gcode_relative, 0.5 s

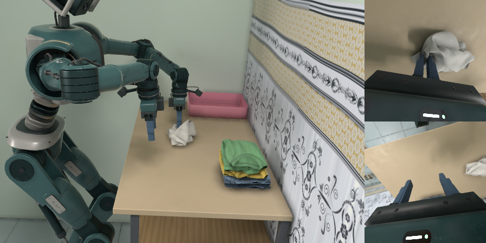R 342 -227 153, 11 10 -99, 4 99 10, 68. L 457 138 31, 4 -17 -98, -5 -98 17, 9. Base. Camera 341 -1385 646, 8 93 -37, 100 -6 6

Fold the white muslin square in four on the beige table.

T2 G91 G1 X-0.4 Y0.4 Z1.0 A0.0 B0.0 C0.0 S23.2
